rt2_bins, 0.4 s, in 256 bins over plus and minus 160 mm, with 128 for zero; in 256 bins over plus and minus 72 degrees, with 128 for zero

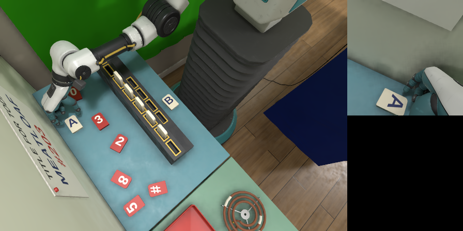R 693 -154 32, 0 29 -96, 100 -2 0, 30, tips 15 15 124, 15 78 126, 6 44 74, -10 40 66, -21 39 59. Base. Camera 646 235 738, -32 -22 -92, -76 64 11

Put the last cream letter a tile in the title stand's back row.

0 128 128 119 128 127 127 173 128 128 128 128 128 128 128 128 128 128 128 128 128 128 128 128 128 128
